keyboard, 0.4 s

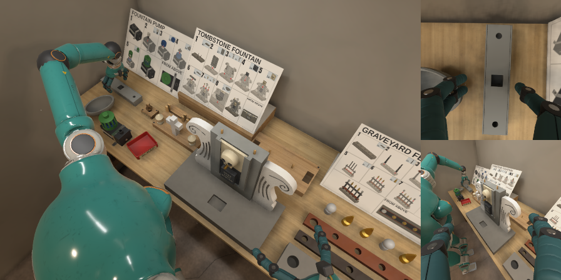R 172 634 145, -25 47 85, 96 0 28, 126, tips 0 -75 145, 12 74 147, -12 74 147. L -456 986 982, -21 96 16, 64 1 77, 83, tips 0 51 145, 12 -49 147, -12 -49 147. Base. Camera 1063, 0 83 55, 100 0 0

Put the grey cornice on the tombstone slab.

L> a2 f13 w1
